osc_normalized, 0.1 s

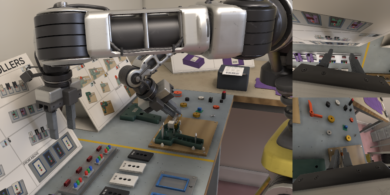R 377 -108 33, -36 -63 -68, -75 -24 62, 13. L 475 278 100, 0 0 -100, 11 -99 0, 52. Base. Camera -163 810 495, 54 -76 -36, -82 -58 -1

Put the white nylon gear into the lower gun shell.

[0.034, 0.046, 0.056, 0.000, 0.000, -0.014, 0.61, 0.000, 0.000, 0.000, 0.000, 0.000, 0.000, 0.05, 0.000, 0.000, 0.000]
